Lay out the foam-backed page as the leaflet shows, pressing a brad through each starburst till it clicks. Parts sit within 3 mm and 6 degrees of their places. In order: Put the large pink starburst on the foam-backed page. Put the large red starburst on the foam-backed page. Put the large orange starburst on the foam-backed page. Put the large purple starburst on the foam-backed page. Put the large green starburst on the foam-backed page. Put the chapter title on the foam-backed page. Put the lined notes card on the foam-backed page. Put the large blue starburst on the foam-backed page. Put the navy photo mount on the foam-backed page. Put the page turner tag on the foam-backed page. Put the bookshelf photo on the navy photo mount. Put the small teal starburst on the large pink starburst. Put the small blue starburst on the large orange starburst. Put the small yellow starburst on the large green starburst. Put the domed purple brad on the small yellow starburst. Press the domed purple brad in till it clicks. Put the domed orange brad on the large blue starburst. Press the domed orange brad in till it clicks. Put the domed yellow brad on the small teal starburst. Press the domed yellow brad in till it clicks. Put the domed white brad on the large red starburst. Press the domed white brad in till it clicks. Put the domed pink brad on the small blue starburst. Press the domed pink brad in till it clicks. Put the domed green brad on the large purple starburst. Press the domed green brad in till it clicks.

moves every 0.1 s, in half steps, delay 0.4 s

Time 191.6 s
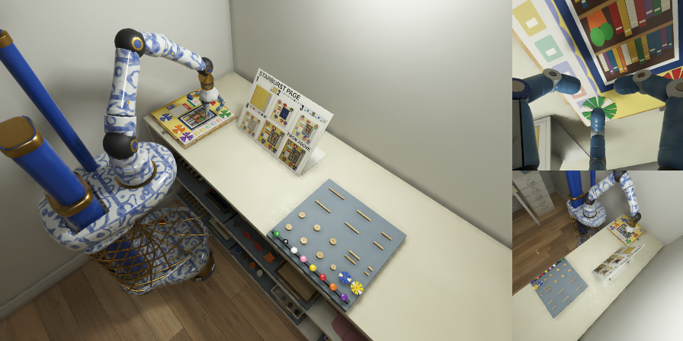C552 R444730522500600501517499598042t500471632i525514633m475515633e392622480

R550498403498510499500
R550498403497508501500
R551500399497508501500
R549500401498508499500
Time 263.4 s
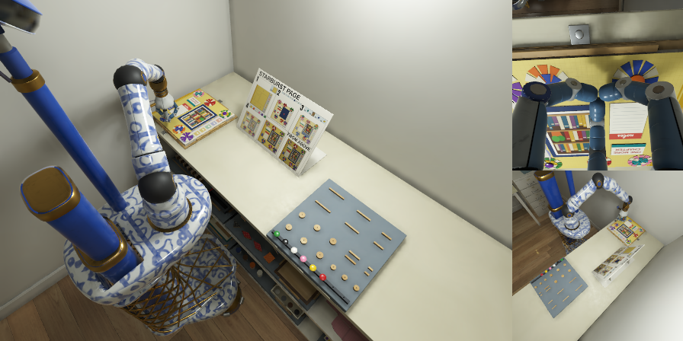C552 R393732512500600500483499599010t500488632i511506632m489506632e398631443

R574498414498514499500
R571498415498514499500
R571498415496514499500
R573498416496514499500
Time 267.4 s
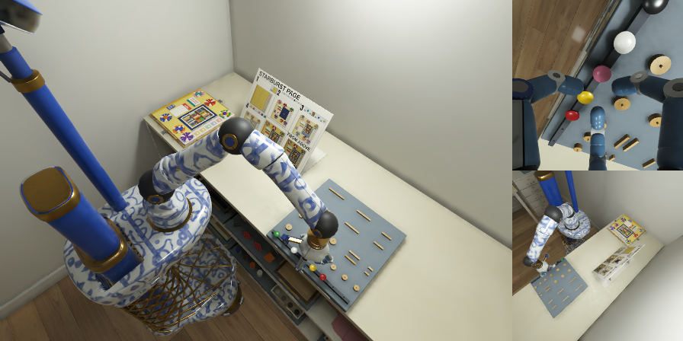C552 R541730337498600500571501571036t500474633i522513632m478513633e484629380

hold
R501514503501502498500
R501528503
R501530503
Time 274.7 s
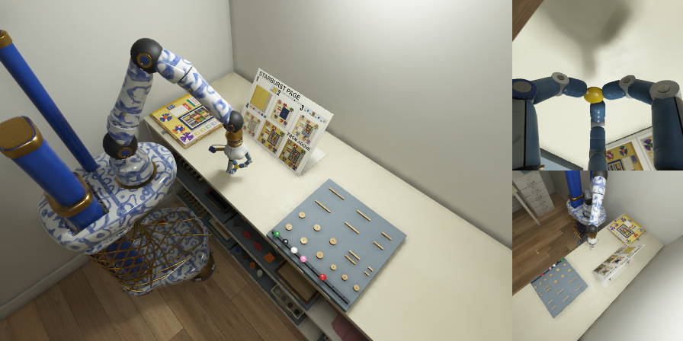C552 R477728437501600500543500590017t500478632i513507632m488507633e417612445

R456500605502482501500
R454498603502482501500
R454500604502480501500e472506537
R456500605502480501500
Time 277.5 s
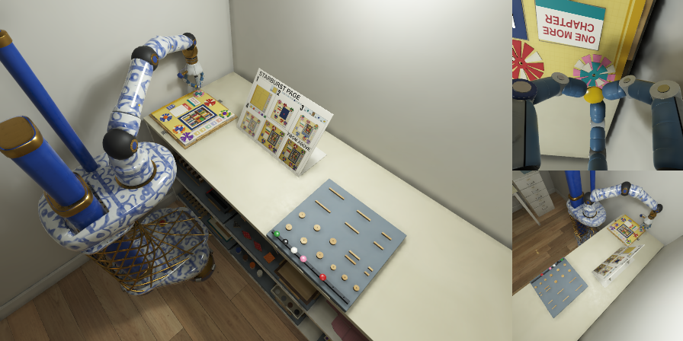C552 R418728573500600500461500592017t500478632i512507632m488507632e392646499

R503528499
R500526500
R500522500
R500516500
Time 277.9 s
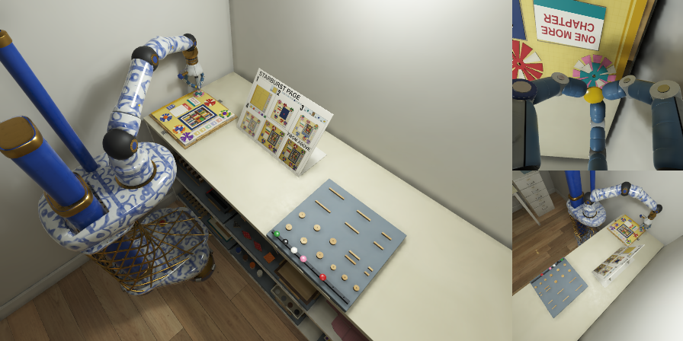C552 R418730573500600500461500592017t500478632i512507632m488507632e392647499

hold
hold
hold
hold
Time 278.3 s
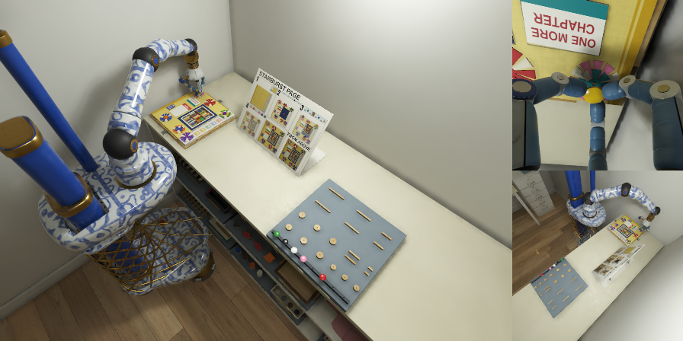C552 R418735573500600501461499592017t500478632i512507632m488507632e392648499

R498502499
R498506499497500501500
R498506499
R500504500
R500502500
hold
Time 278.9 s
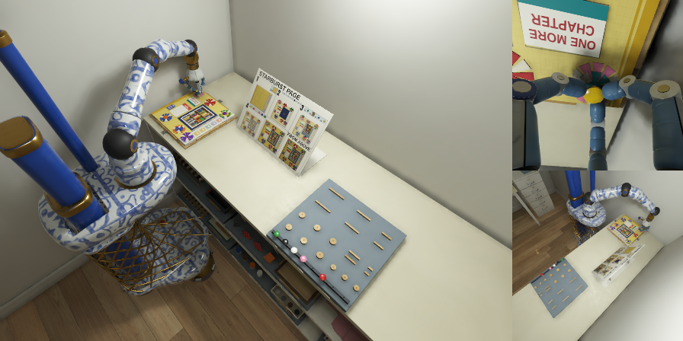C552 R418736573500600501461499592017t500478632i512507632m488507632e392648500

R500502500
hold
hold
hold
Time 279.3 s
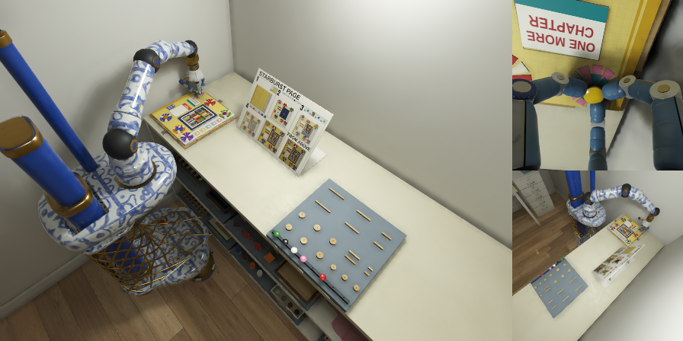C552 R418737573500600500461500592017t500478632i512507632m488507632e392650500

R499500497
hold
R500500500
R500502500
R500504500
hold
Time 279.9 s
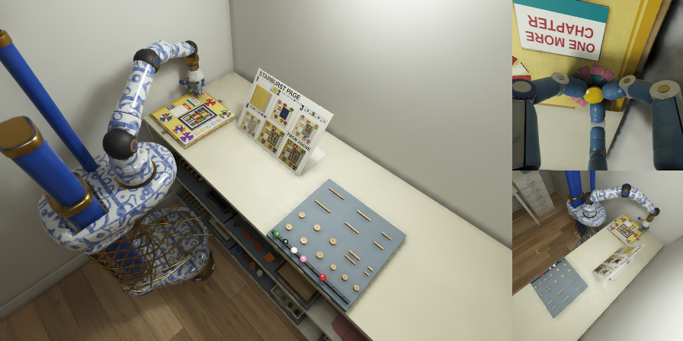C552 R418738573500600500461500592017t500478632i512507632m488507632e392650500

R500502500
hold
hold
Rm502497499
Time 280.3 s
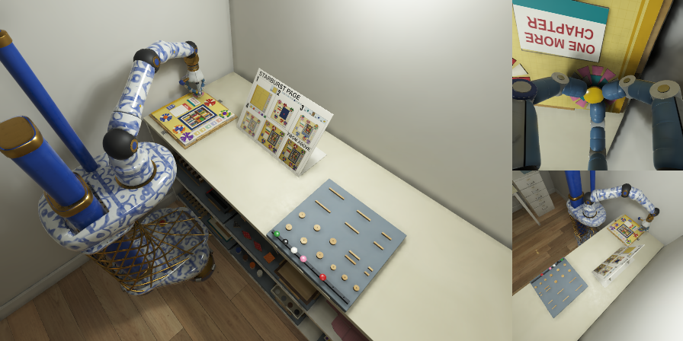C552 R418738573500600500461500592017t500478632i512507632m488507632e392650500

Rt500502499m502498499
Rt500501500i499500500m501499500
Rt500499500i501500500m500500499
Rt500499500i501501500m499501500
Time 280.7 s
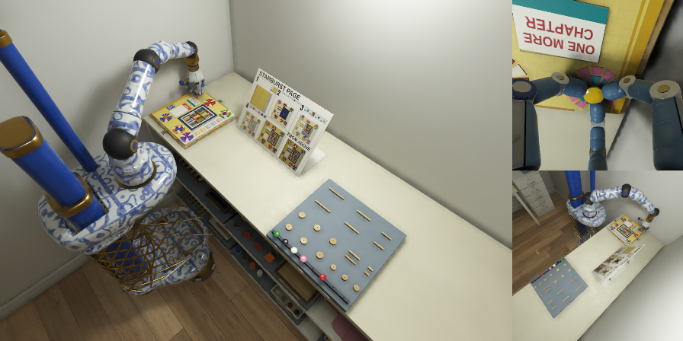C552 R418739573500600500461500592017t500478632i512507632m488507632e392650500

Rt500498500i502501500m498501500
Rt500497500i502502500m497501500
Rt500497500i503502500m497502500
hold
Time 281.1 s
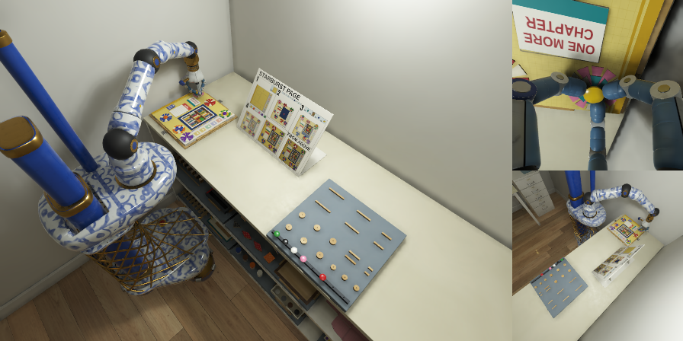C552 R418738573500600500461500592019t500477633i513508633m488507633e392650500

Rm499501500
hold
R500498500
R500488500
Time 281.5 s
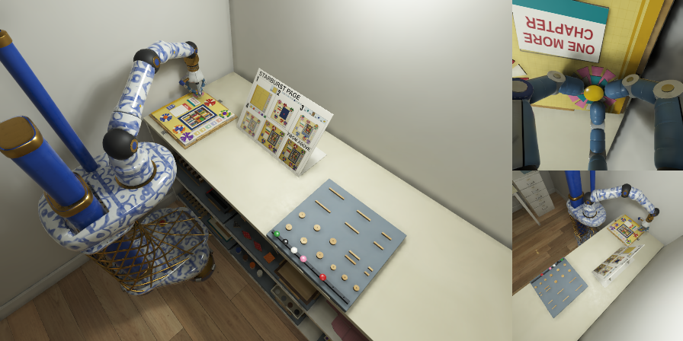C552 R418738573500600500461500592024t500475633i515509633m485509633e392650500

R501480498t500505500i498498500m502498500
R502484494t500507500i496497500m504497500
R503494491t500507500i496497500m504497500
Rt500505500i495497500m505497500
Rt500505500i495497500m505497500
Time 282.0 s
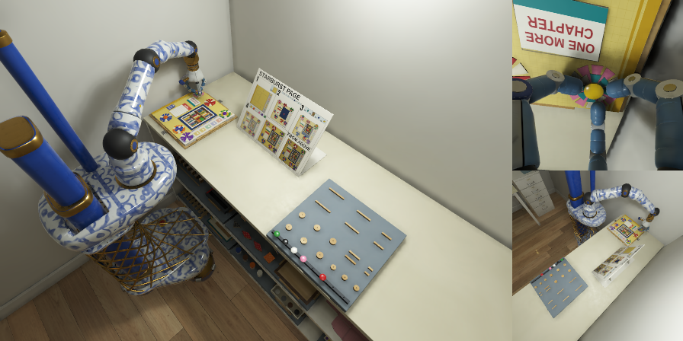C552 R418738573500600500461500592027t500474633i516510633m485509633e392650500

R500504500t500504500i495497500m505497500
R500508500t500505500i495497500m505497500
R500510500t500505500i495497500m505497500
R500510500t500505500i495497500
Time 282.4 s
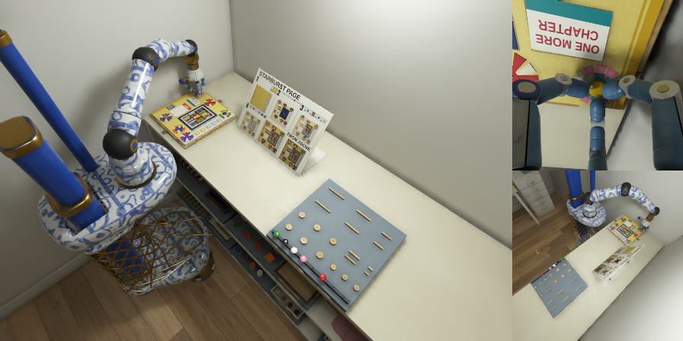C552 R418736571500600500461500592014t500482633i512507633m489506633e392647499

R501514498t500505500
R501518498500500500500t500505499
Rt500505499
Rt500505499
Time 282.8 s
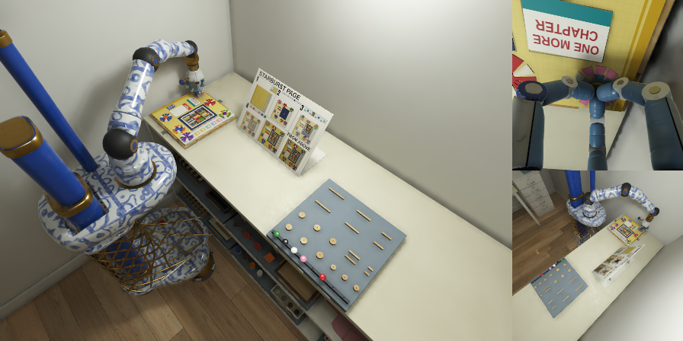C552 R418737572500600500461500592002t500488633i507503633m494503633e392648499

Rt500502498i496498497m505499497
Rt500502498i495498497m505498497
hold
R503510499t500503499
R503504499
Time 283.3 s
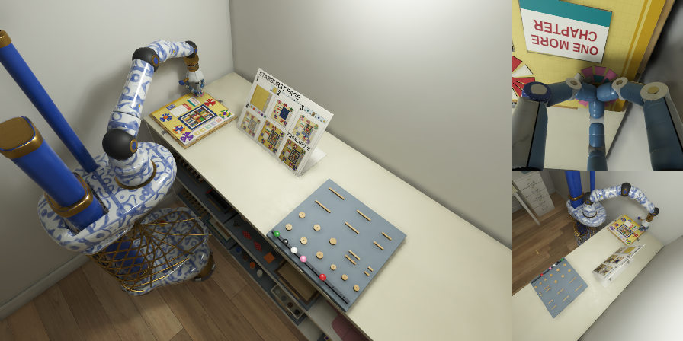C552 R418737572500600501461499592000t500491633i507503633m493503633e392648499

R503494499
R504484495
R509476482500502500500e493474489
R515474463500506500500t500502498
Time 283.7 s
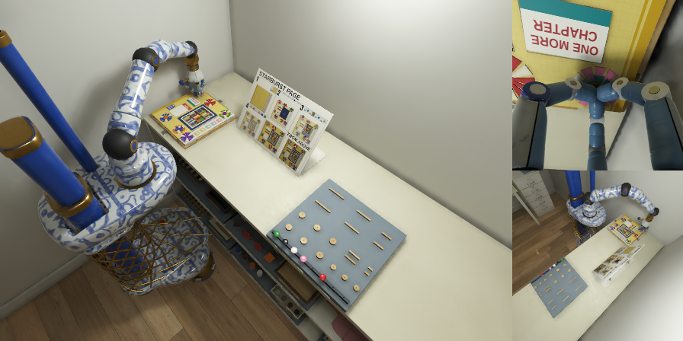C552 R418737572500600500461500592000t500491632i507503633m493503633e392648499

R528482436500512500500t500498499i500501498m500501498
R539492410500516500500t500490499i509506499m491506499
R546496397498516499500t500484501i514509499m485509499
R548498396498516499500t500486500i514508500m486509500
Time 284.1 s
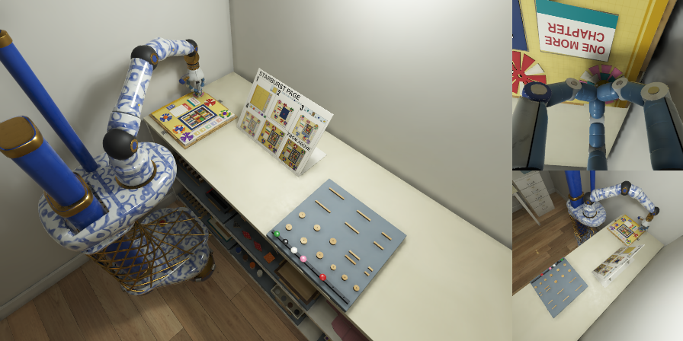C552 R419734569500600500462500592000t500491633i507503634m494503633e392645498

R548498398497518501500t500492501
R549496394497518501500t500497499
R547496394498518499500e511462457
R547498394498518499500e511468459
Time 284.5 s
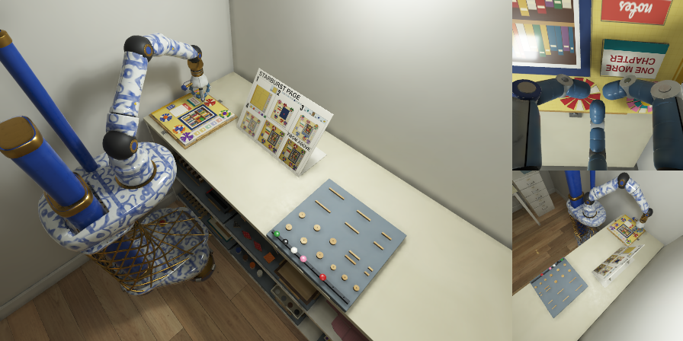C552 R427732553500600501471499596016t500482632i513508632m487507632e393632489

R548498398497518501500
R550498397497518501500
R548498396498518499500
R546498397498518499500
